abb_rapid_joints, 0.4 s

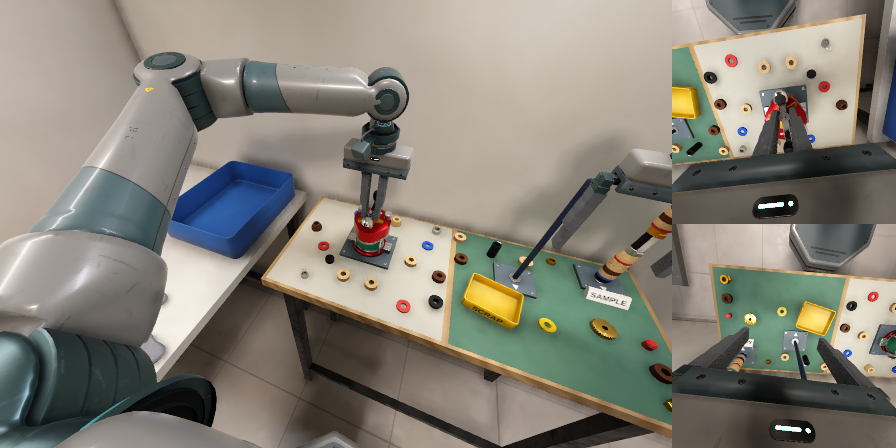R joints 101 44 -82 103 -79 103 -120, 586 -247 992, 0 0 -100, 0 100 0, 128. L joints 105 36 -98 105 102 -88 -107, 583 167 930, 0 0 -100, -8 100 0, 19. Torso joints 588. Base. Camera 131 36 1319, 66 33 -68, 44 -90 0
T_ROB_R: MoveAbsJ [101.2,44.4,-82.4,103.0,-78.6,102.9,-119.5], vmax, fine, tool0;
T_ROB_R: g_MoveTo 128.0;
T_ROB_L: MoveAbsJ [105.3,36.4,-97.7,105.3,102.0,-88.2,-107.4], vmax, fine, tool0;
T_ROB_L: g_MoveTo 19.0;
Set_torso [588.1];
Set_base [0.0,0.0,0.0];

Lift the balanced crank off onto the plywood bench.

T_ROB_R: MoveAbsJ [101.3,44.4,-82.4,103.0,-78.5,102.9,-119.5], vmax, fine, tool0;
T_ROB_L: MoveAbsJ [110.7,37.7,-98.9,105.2,106.7,-89.4,-78.6], vmax, fine, tool0;
T_ROB_L: g_MoveTo 0.4;
Set_base [0.0,-0.1,0.0];
